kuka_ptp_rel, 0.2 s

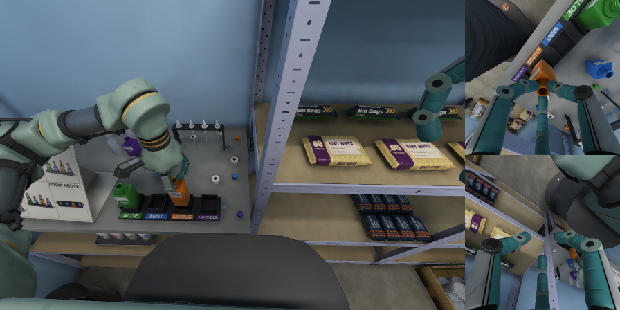R joints -29 130 89 124 -79 131 119, 228 -220 1315, 0 0 -100, -8 100 0, 45, tips 0 -31 147, 26 15 146, -26 15 146. L joints 77 42 -69 131 -140 134 110, 373 174 1015, 0 0 -100, 30 95 0, 17, tips 0 17 146, 14 -7 146, -14 -8 145. Torso joints 411. Base. Camera 103 3 1443, 65 2 -76, 4 -100 0

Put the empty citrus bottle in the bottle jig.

R: GRIP(45.1)
L: PTP_REL {A1 -0.43, A2 0.10, A3 -0.15, A4 0.13, A5 -0.31, A6 -0.28, A7 0.12}
L: GRIP(1.3)
